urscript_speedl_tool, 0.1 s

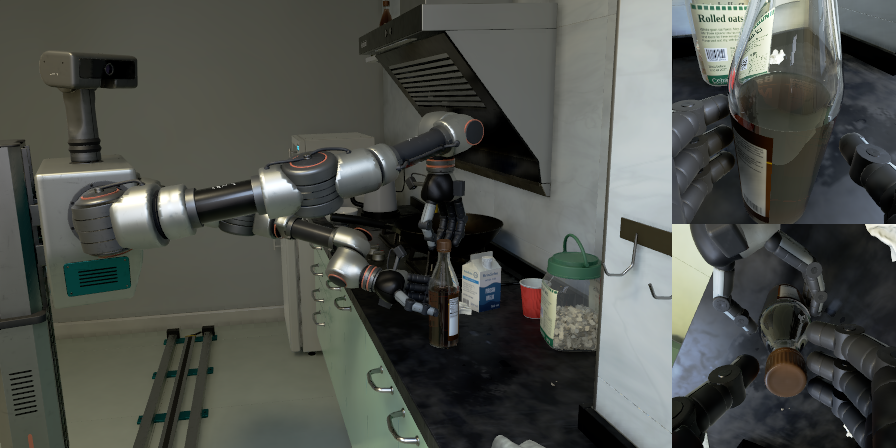R 215 308 1278, 0 100 0, 72 0 70, 33, tips 0 -27 145, 23 24 147, 0 24 147, -23 24 147. L 211 453 1275, 87 26 -42, -43 0 -90, 75, tips 0 49 145, 23 -44 147, 0 -44 147, -23 -44 147. Base. Camera 546, -1 20 98, 100 3 0

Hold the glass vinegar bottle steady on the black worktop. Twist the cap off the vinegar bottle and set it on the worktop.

speedl(in_tool([0.000, 0.000, 0.000, 0.00, 0.00, 0.00]), a=5) # right
rq_move(206) # right
set_thumb([0.000, 0.014, 0.000]) # right
set_index([0.000, -0.015, 0.000]) # right
set_middle([0.000, -0.015, 0.000]) # right
set_ring([0.000, -0.015, 0.000]) # right
speedl(in_tool([0.007, -0.001, 0.007, 0.00, 0.00, 0.00]), a=5) # left
rq_move(119) # left
set_thumb([0.000, -0.017, 0.000]) # left
set_index([0.000, 0.013, 0.000]) # left
set_middle([0.000, 0.013, 0.000]) # left
set_ring([0.000, 0.014, 0.000]) # left
set_base([0.000, 0.000, 0.00])
